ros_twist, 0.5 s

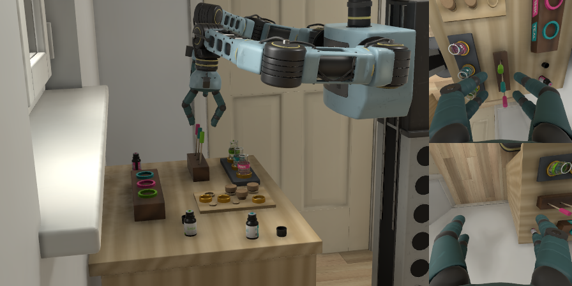R 468 -233 201, 17 -1 -99, 9 100 0, 112, tips 19 -66 131, 19 66 131, -19 66 131, -19 -66 131. L 489 15 160, 10 0 -99, 99 -13 10, 42, tips 19 29 131, 19 -29 131, -19 -30 132, -19 30 131. Base. Camera 684 1572 522, -14 -95 -26, -99 15 -3

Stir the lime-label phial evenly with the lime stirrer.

right_twist: {linear: {x: 0.000, y: 0.000, z: 0.000}, angular: {x: 0.00, y: 0.00, z: 0.00}}
right_gripper: {position: 0.112}
right_thumb: {thumb_x: 0.000, thumb_y: 0.000, thumb_z: 0.000}
right_index: {index_x: 0.000, index_y: 0.000, index_z: 0.000}
right_middle: {middle_x: 0.000, middle_y: 0.000, middle_z: 0.000}
right_ring: {ring_x: 0.000, ring_y: 0.000, ring_z: 0.000}
left_twist: {linear: {x: 0.007, y: -0.001, z: -0.039}, angular: {x: 0.00, y: 0.00, z: 0.00}}
left_gripper: {position: 0.032}
left_thumb: {thumb_x: 0.001, thumb_y: -0.011, thumb_z: 0.000}
left_index: {index_x: 0.000, index_y: 0.010, index_z: 0.000}
left_middle: {middle_x: 0.000, middle_y: 0.013, middle_z: 0.000}
left_ring: {ring_x: 0.000, ring_y: -0.013, ring_z: 0.000}
cmd_vel: {linear: {x: 0.000, y: 0.000}, angular: {z: 0.000}}
